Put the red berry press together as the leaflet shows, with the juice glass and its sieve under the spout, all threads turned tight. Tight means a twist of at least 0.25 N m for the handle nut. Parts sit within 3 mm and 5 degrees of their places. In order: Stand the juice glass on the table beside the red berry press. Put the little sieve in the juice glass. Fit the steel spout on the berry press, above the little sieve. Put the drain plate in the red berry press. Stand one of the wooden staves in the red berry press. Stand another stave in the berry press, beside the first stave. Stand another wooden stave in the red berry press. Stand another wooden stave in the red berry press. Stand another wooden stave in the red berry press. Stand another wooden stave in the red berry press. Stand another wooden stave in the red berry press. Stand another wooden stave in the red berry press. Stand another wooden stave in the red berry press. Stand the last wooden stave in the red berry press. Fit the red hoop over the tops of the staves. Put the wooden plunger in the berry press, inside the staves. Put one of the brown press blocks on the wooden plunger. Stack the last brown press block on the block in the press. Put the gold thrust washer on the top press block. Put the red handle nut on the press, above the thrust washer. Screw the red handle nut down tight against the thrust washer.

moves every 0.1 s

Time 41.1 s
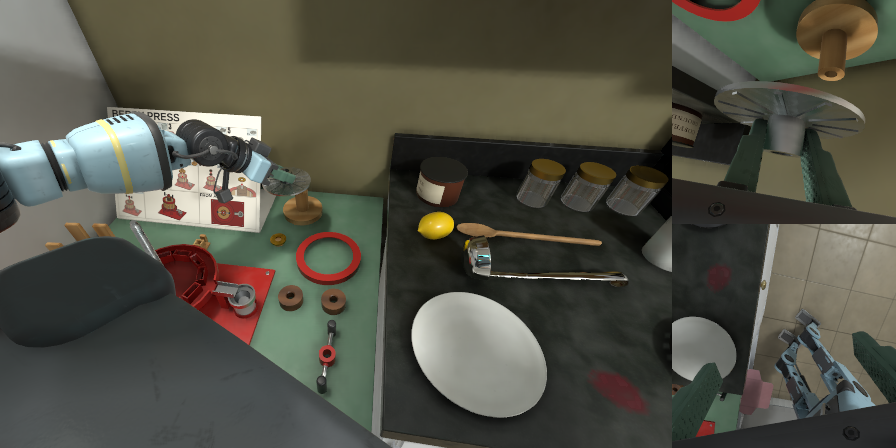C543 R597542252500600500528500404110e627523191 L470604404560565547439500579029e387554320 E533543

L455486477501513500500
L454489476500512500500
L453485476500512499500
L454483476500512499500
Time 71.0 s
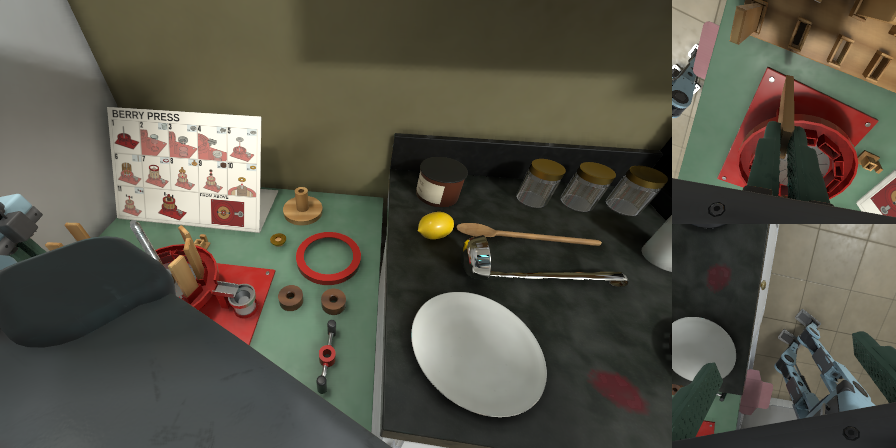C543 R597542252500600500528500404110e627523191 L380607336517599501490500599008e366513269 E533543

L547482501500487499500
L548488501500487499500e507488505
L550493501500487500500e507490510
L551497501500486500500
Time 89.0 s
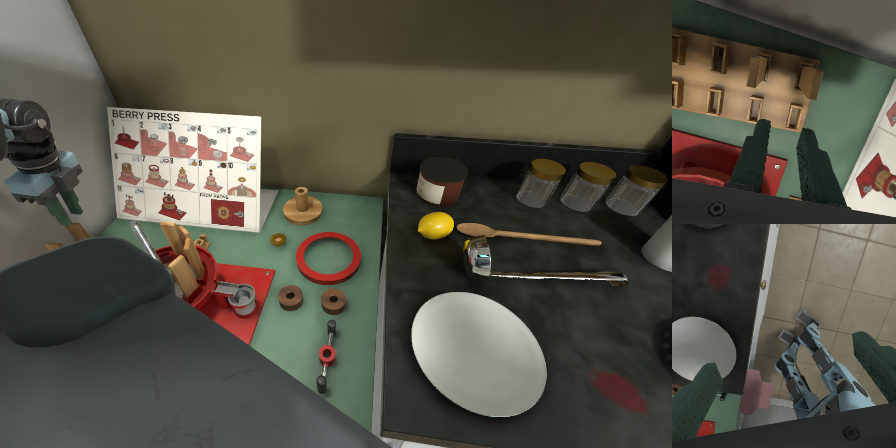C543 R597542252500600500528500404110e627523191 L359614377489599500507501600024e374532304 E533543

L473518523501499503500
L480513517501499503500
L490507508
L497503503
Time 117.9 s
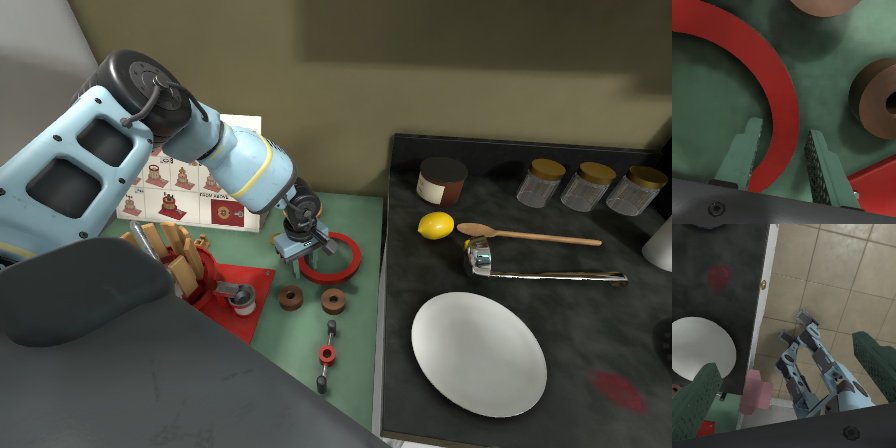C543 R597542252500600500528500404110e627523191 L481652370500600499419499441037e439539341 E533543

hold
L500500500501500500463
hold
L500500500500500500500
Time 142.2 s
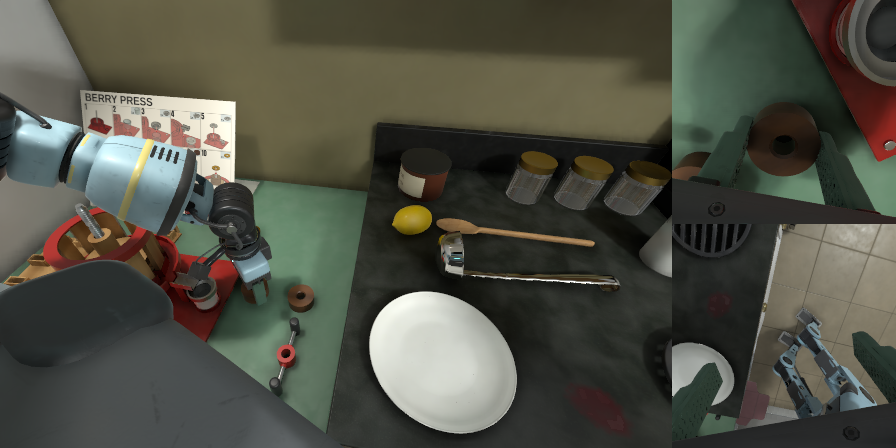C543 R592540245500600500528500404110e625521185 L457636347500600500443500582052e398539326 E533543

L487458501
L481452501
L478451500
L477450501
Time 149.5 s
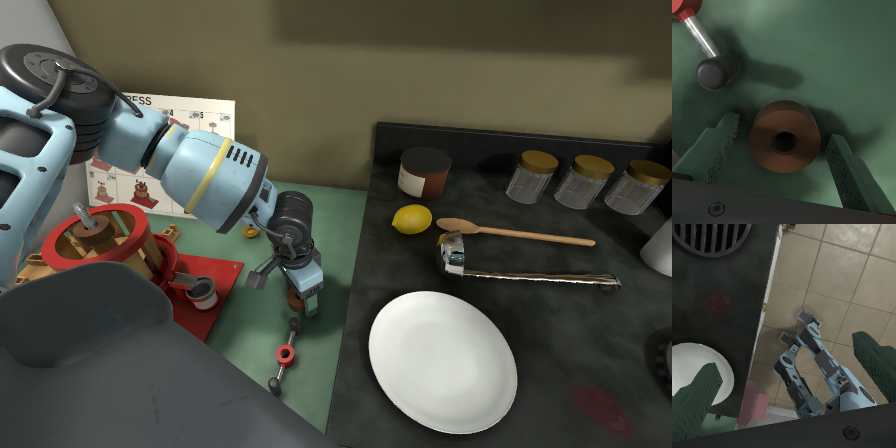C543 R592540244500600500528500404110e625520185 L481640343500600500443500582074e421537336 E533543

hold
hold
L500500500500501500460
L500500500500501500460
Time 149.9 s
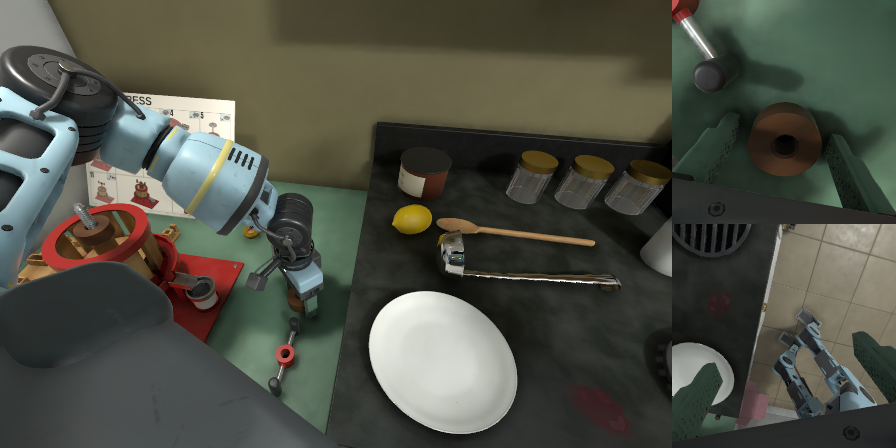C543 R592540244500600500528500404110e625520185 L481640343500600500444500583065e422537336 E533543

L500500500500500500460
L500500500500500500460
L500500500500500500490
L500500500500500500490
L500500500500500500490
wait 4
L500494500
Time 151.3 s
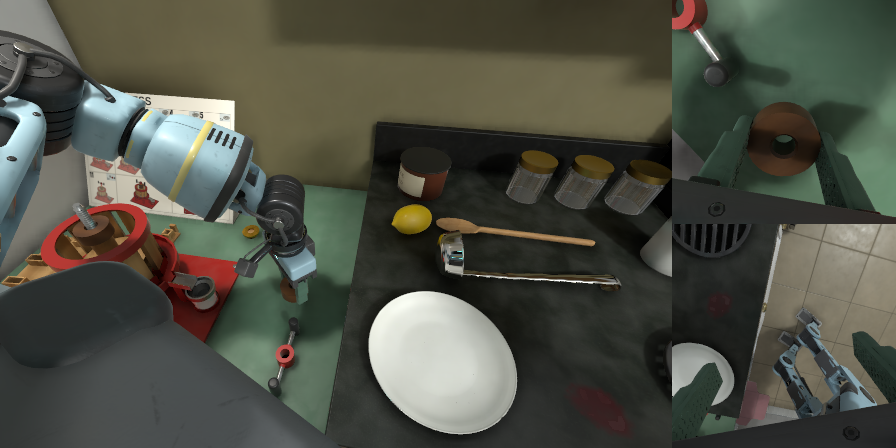C543 R592540244500600500528500404110e625520185 L478629343500600501444500583052e414532333 E533543

L473459501e459493482
L472459501
L471459502
L471459502
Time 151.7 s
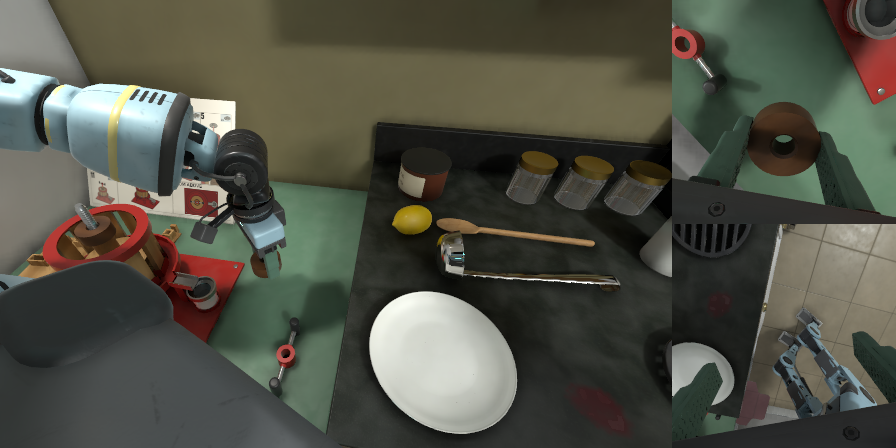C543 R592540245500600500528500404110e625521185 L465611344501600501444500583052e396530324 E533543

L472459502
L472458502
L471458502
L470460503
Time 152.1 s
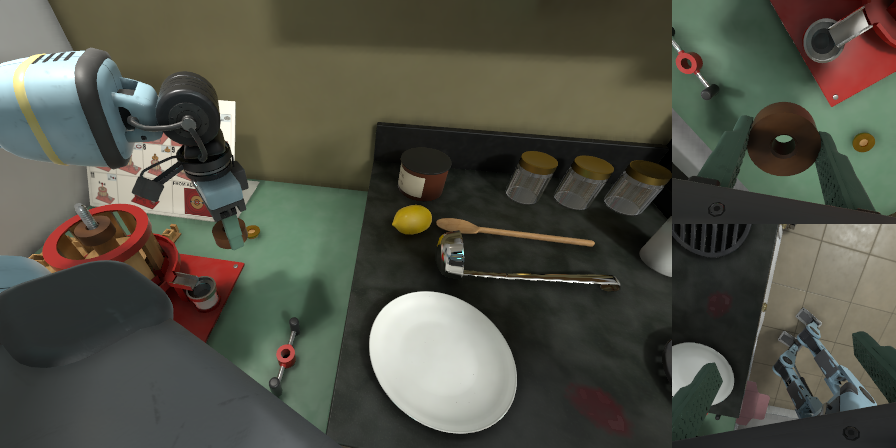C543 R592540244500600500528500404110e625521185 L453593345501600500444500583052e382534314 E533543

L467462503
L462469503
L457478504
L452487504
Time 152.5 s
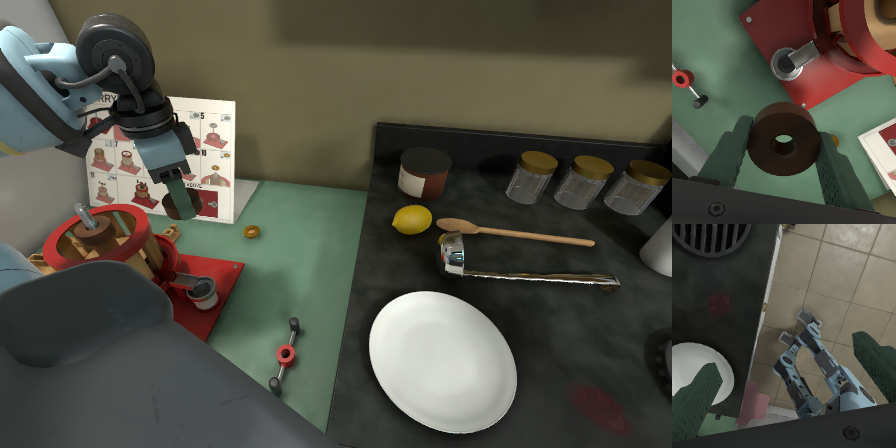C543 R592540244500600500528500404110e625521186 L436579346501600500444500583052e374546306 E533543

L451494503e488534480
L456499503e489521480
L462500503e488506480
L464500503e489498482
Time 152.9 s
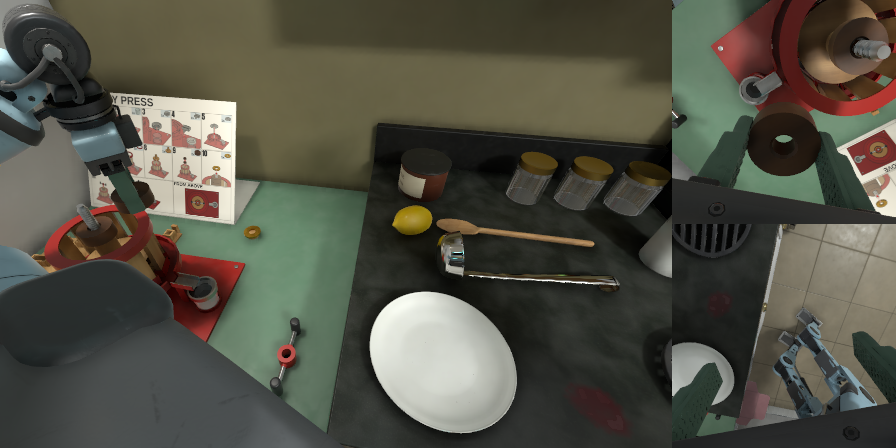C543 R592541245500600500528500404110e625521186 L418578348501600500444500583052e369556297 E533543

L459500503e488498479
L454500504e488499477
L459499503e492498483
L470500502e495498489
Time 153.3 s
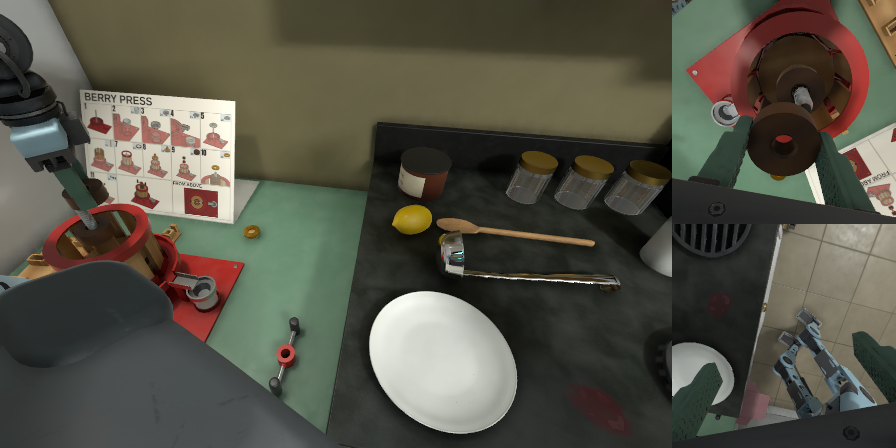C543 R592540244500600500528500404110e625521186 L399577349500600500444500583052e364555288 E533543

L484500501
hold
hold
L500500500
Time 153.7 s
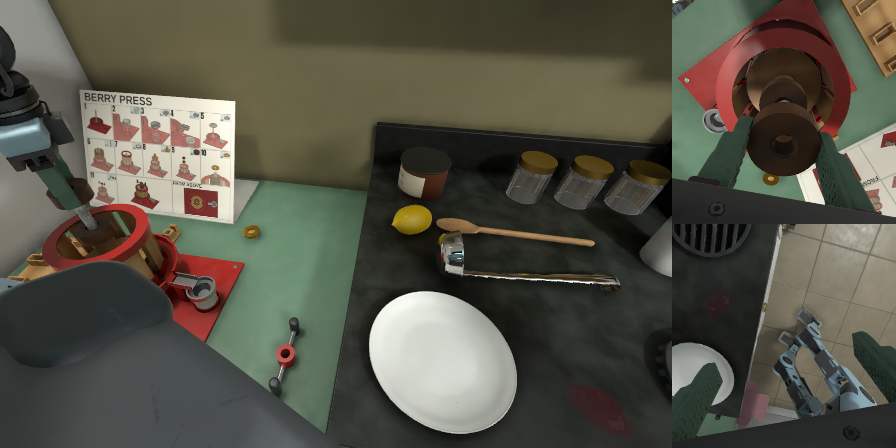C543 R592540244500600500528500404110e625521185 L395577349500600500444500583052e363555287 E533543

L500501500
L499503499
L499506498
L499510498
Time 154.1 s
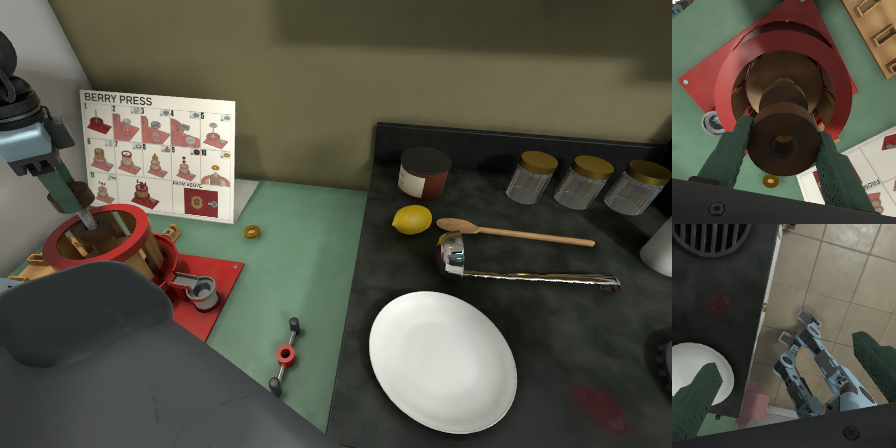C543 R592540244500600500528500404110e625521186 L395579348500600500444500583052e363555286 E533543

L500513499
L500518500
L500522500
L500522500
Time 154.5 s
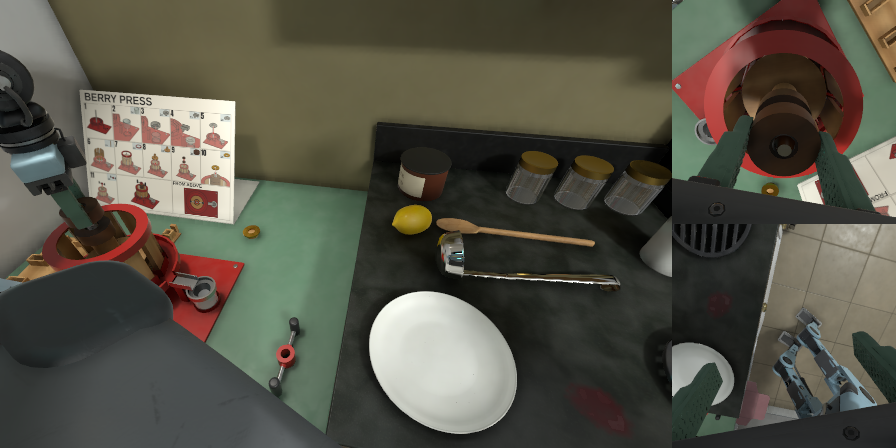C543 R592540244500600500528500404110e625521185 L395588348500600500444500583052e362557283 E533543

L500519500
L500511500
hold
L500501499
hold
L500501500500500499518
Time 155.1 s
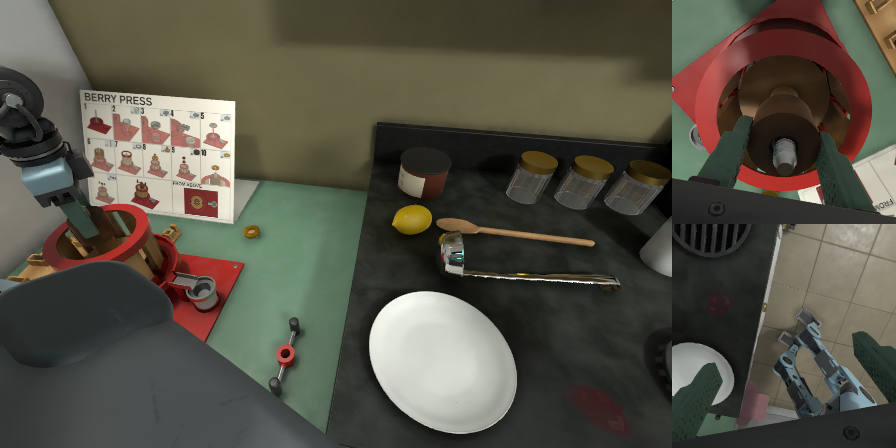C543 R592540244500600500528500404110e625521186 L395592348500600500444500583052e362558282 E533543

hold
hold
hold
L500498500
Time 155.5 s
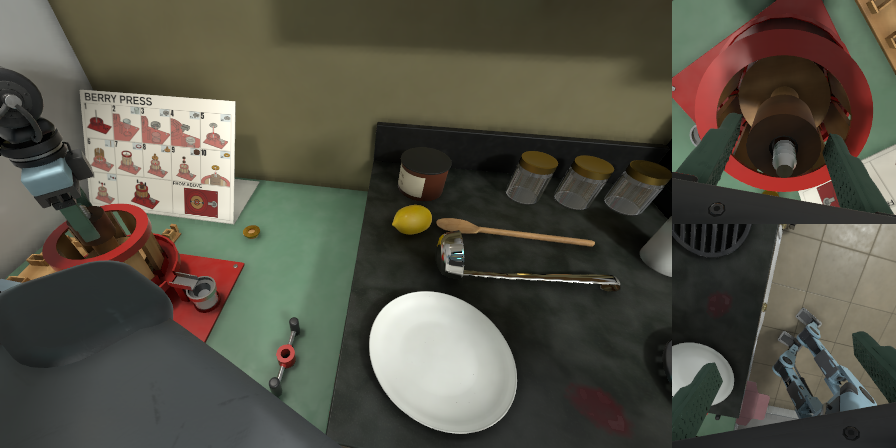C543 R592540244500600500528500404110e625521185 L395592348501600500444500583070e362558282 E533543

L500490500
L503483502500500500490
L515486512
L529493523
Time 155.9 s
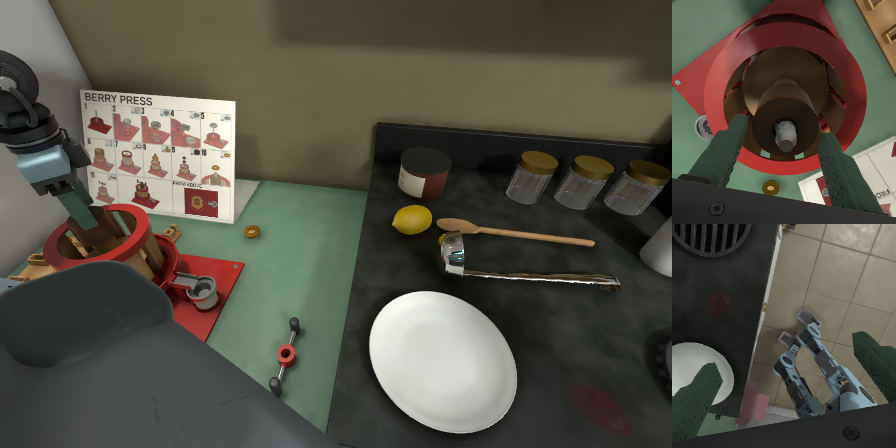C543 R592540244500600500528500404110e625521186 L397587351501600500444500583060e363556286 E533543

L537502530
L540509533
L541510533500499500500
L540510532
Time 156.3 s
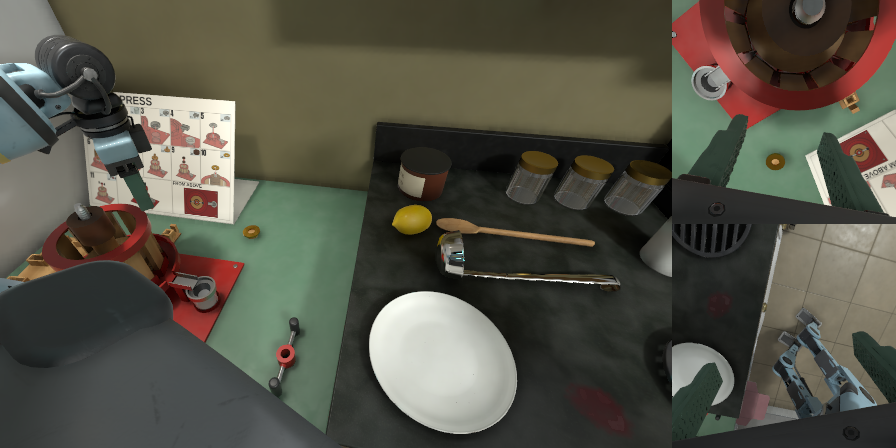C543 R592540244500600500528500404110e625521185 L415589364500600499444501583060e371547302 E533543

L536520528
L532531525
L527539522
L524543520
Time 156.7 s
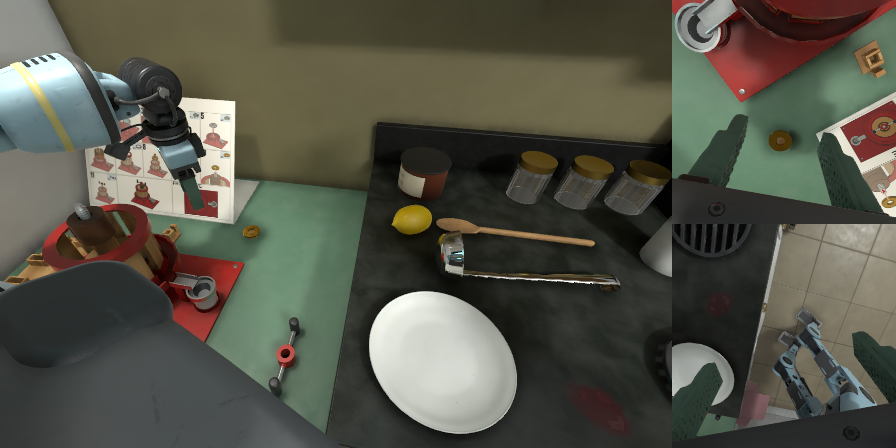C543 R592540244500600500528500404110e625521186 L430601376500600499443501582060e382541315 E533543

L523545519
L524545519e533492525
L523545519e539491526
L522542519501500500500e542494524
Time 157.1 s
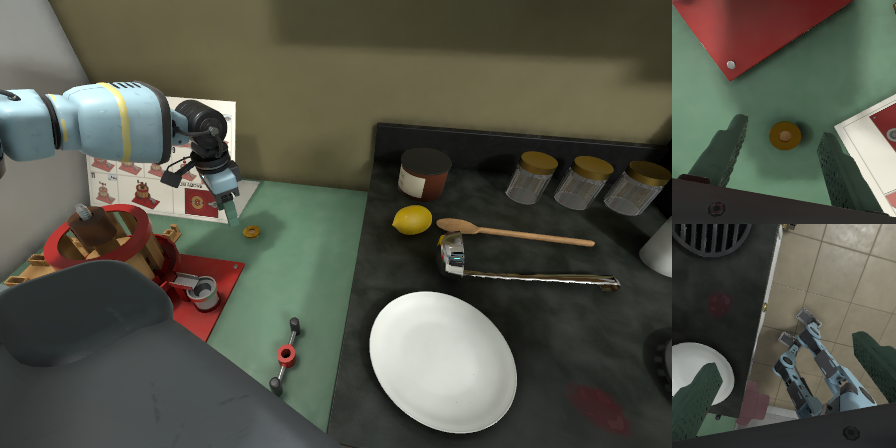C543 R592540245500600500528500404110e625521186 L441621384501600499443501582060e398539327 E533543

L518537515e540500521
L514526513e530505514
L507514507e516504507
L501505501501500500500
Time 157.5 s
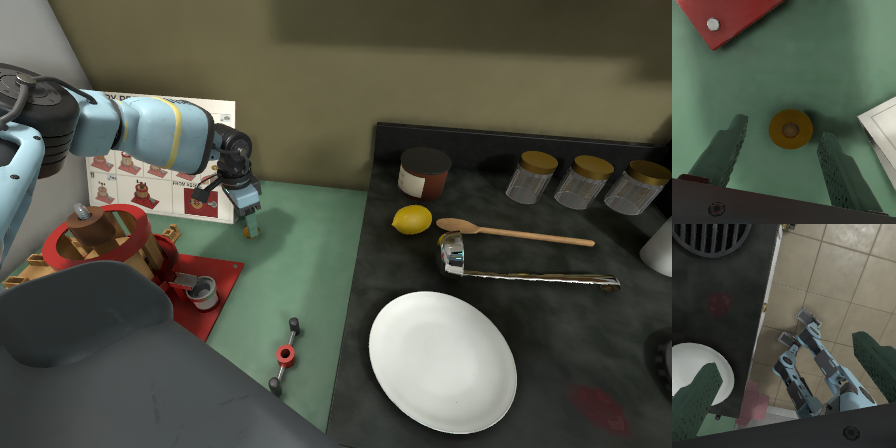C543 R592540244500600500528500404110e625521185 L447633389500600499443501582060e411540333 E533543

L500500500
hold
L500501501
L500503503
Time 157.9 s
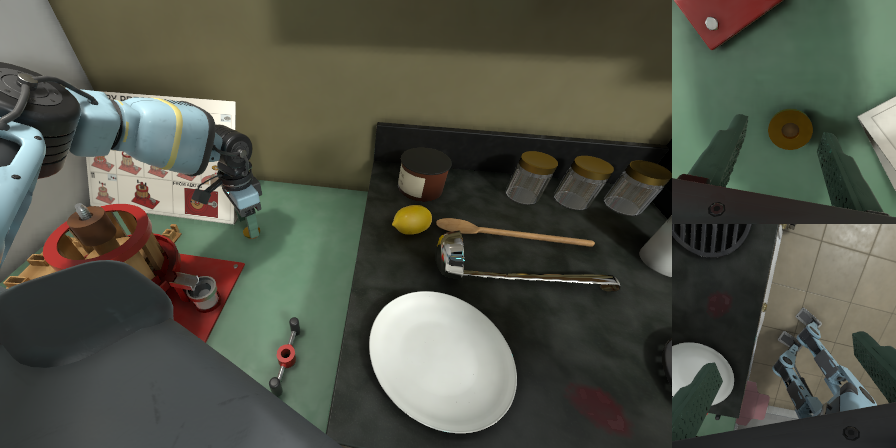C543 R592540245500600500528500404110e625521186 L447633390500600500443500582060e411540333 E533543

L500506506
L501514506e514504505
L501519504e517504506
L500513502
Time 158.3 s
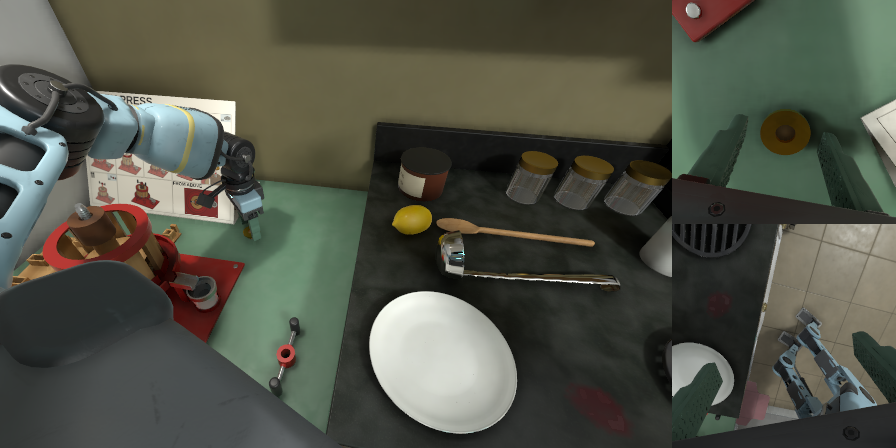C543 R592540244500600500528500404110e625521185 L447638392500600500443500582060e416542335 E533543

hold
hold
L500500500500500500460
L500500500500500500460
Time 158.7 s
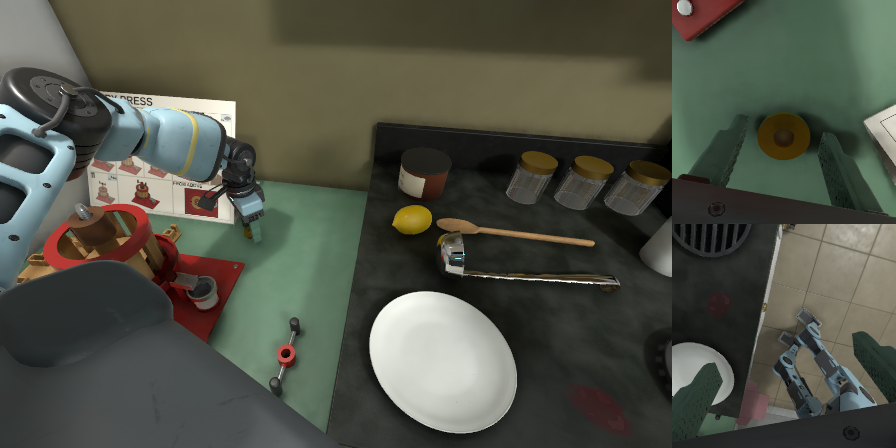C543 R592540245500600500528500404110e625521186 L447640392500600500443500582058e417542335 E533543

L500500500500500500460
L500500500500500500460
L500500500500500500490
L500500500500500500490
L500500500500500500490
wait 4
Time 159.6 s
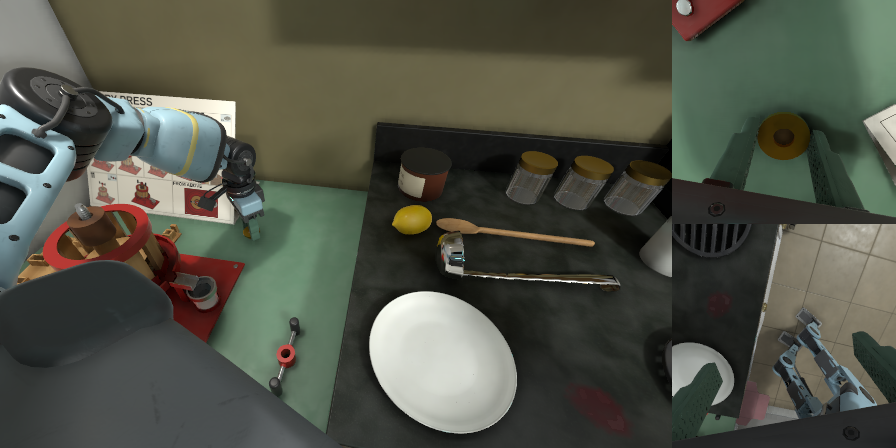C543 R592540245500600500528500404110e625521186 L447640392500600500443500582041e417542335 E533543

L500494500
L499486499
L495473496
L490463491
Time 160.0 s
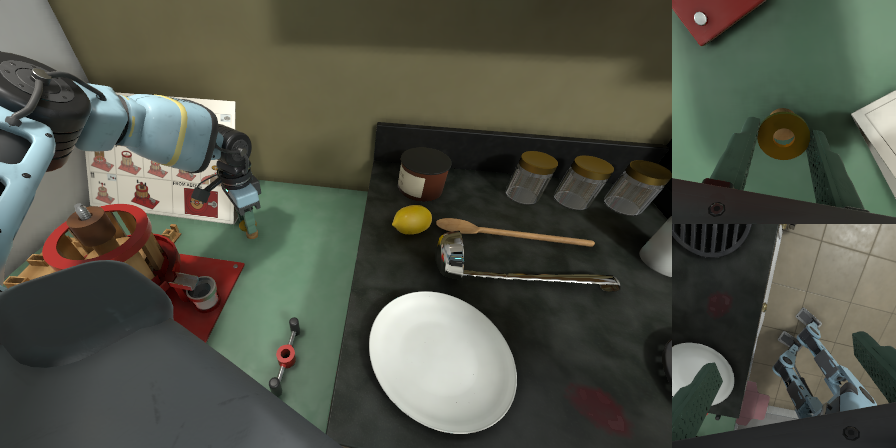C543 R592540245500600500528500404110e625521185 L446631391500600500443500582041e414538334 E533543

L486457488
L483456486
L482456485e467486480
L482456485e467492479
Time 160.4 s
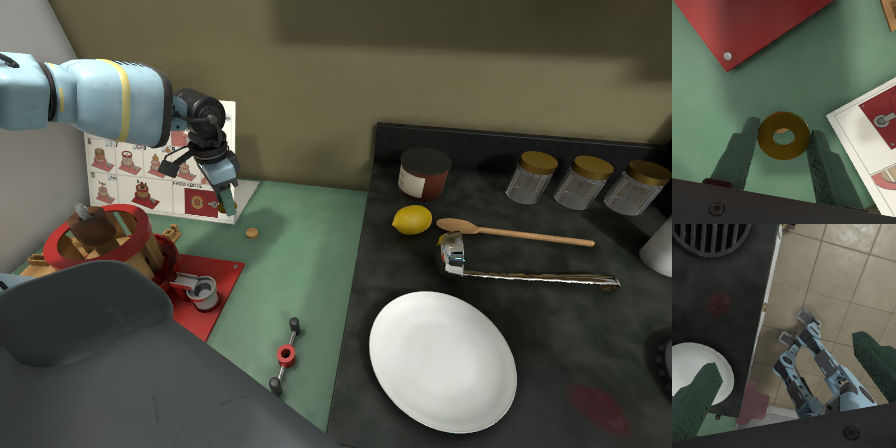C543 R592540245500600500528500404110e625521185 L438611385501600501443500582041e400529326 E533543

L482456485
L482456485
L483455485
L482456485
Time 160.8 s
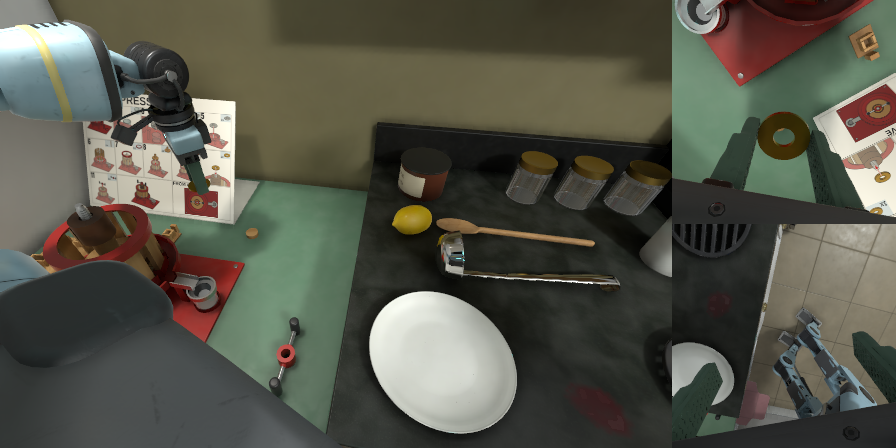C543 R592540245500600500528500404110e625521186 L430592378501600501444500583041e387528316 E533543

L482456485
L481458484
L474471478
L469486474
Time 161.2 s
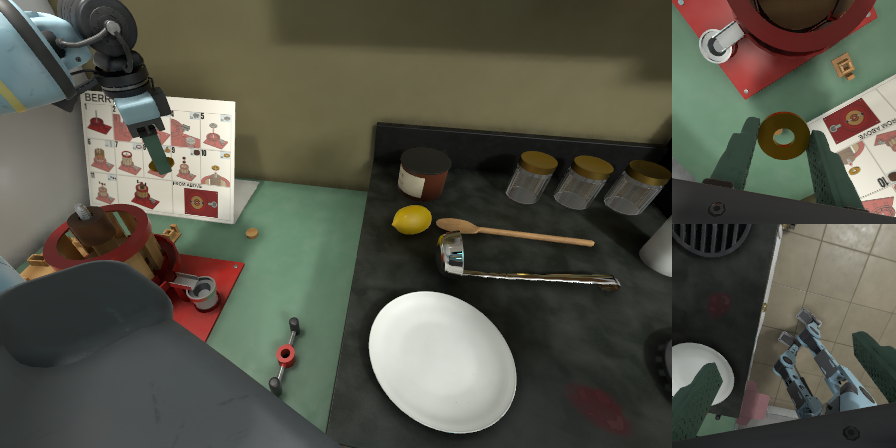C543 R592540245500600500528500404110e625521186 L420577369501600501444499583041e377535309 E533543

L474496478
L482501485
L486503488e497522494
L487502489e495510492
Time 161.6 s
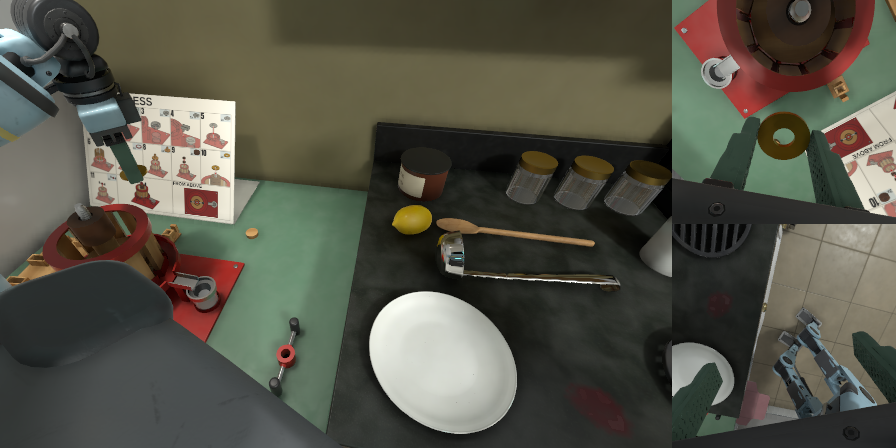C543 R592540245500600500528500404110e625521185 L412577363500600501443500582041e373553304 E533543

L486502489e492504488
L486503488e490502485
L484503486e490502484
L482503485e489503481
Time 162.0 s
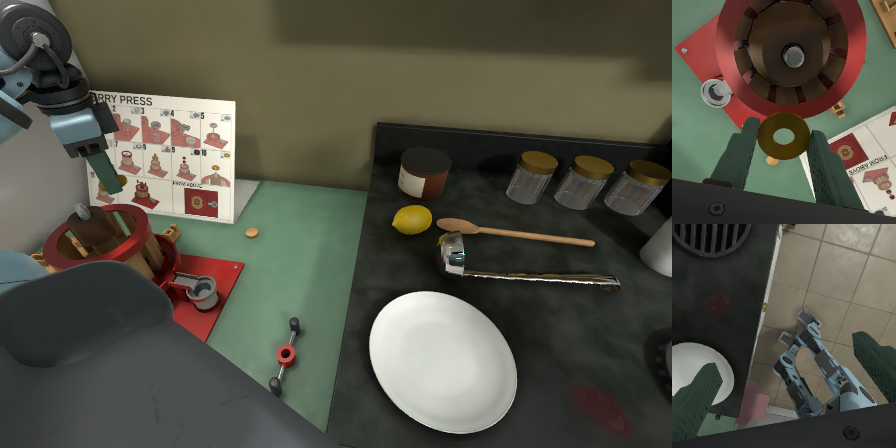C543 R592540245500600500528500404110e625521185 L405578357500600501443500582041e369555298 E533543

L481502484e489502480
L480503484e490503480
L480503483e490504478
L483501486e492503481
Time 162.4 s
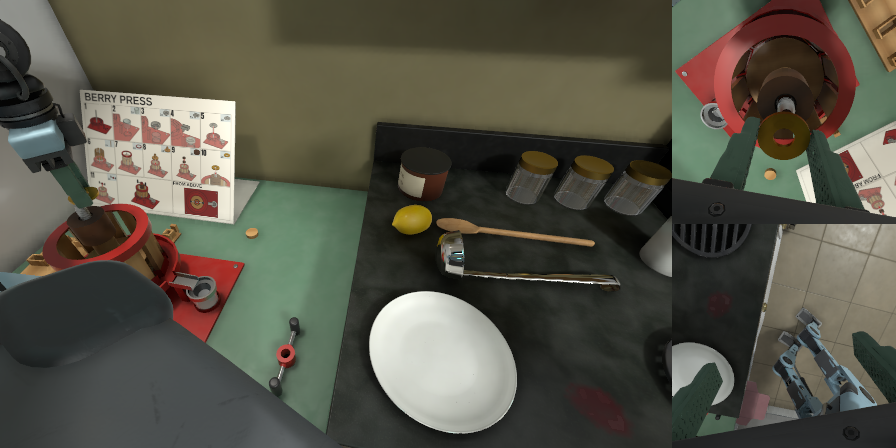C543 R592540245500600500528500404110e625521186 L396579350500600501443499582041e365557289 E533543

L490501492e496501490
hold
hold
hold
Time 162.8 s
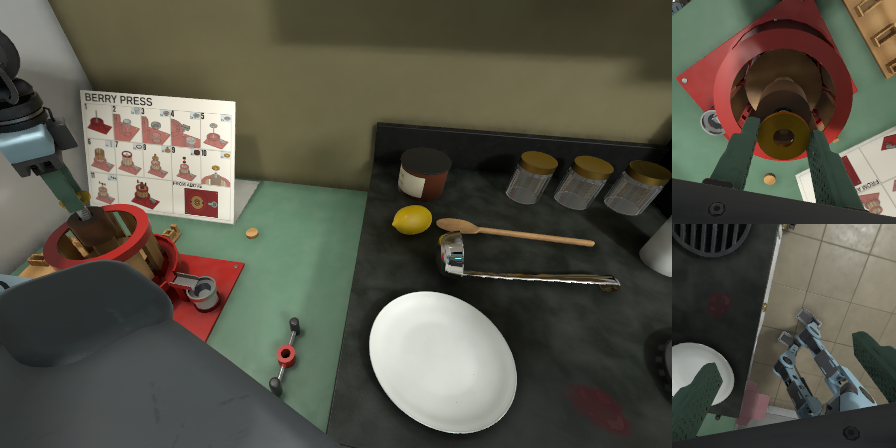C543 R592540245500600500528500404110e625521185 L395579349500600500443500582041e364557286 E533543

hold
L500502499
L499505498e498498496
L499511499e497495494
L500515499e497497493
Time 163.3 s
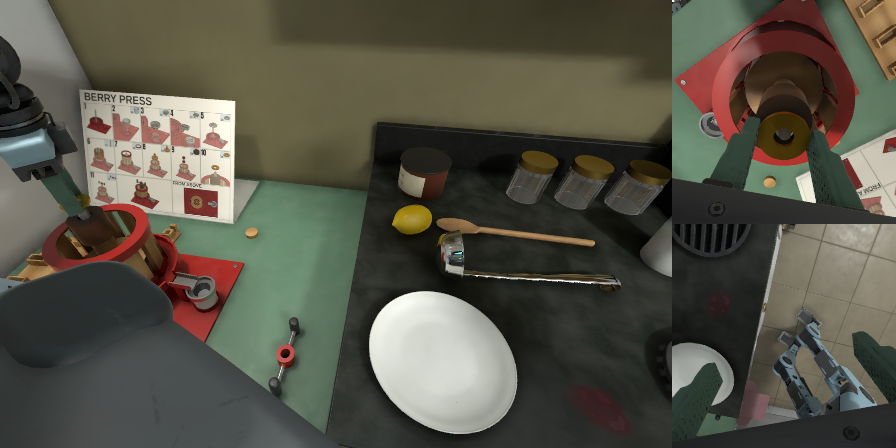C543 R592540244500600500528500404110e625521185 L395582348500600500443500582041e363556284 E533543

L500515500
L500514499
L500508499
hold
